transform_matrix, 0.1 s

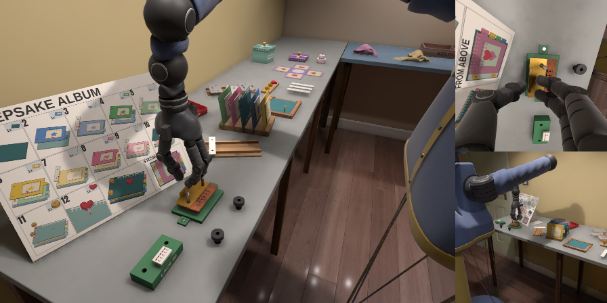R 634 84 81, -7 -1 -100, -100 0 7, 15, tips 0 -20 177, 15 18 178, -15 18 178. Base. Camera 303 552 509, 36 -77 -54, -90 -43 1
matrix: 0.005 -0.998 -0.065 0.634 -1.000 -0.005 -0.007 0.084 0.007 0.065 -0.998 0.081; gripper: 0.015; thumb: 0.000 -0.020 0.177; index: 0.015 0.018 0.178; middle: -0.015 0.018 0.178
base: 0.000 0.000 0.000

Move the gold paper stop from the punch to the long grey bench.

matrix: 0.005 -0.998 -0.063 0.634 -1.000 -0.005 -0.006 0.083 0.006 0.063 -0.998 0.062; thumb: 0.000 -0.019 0.177
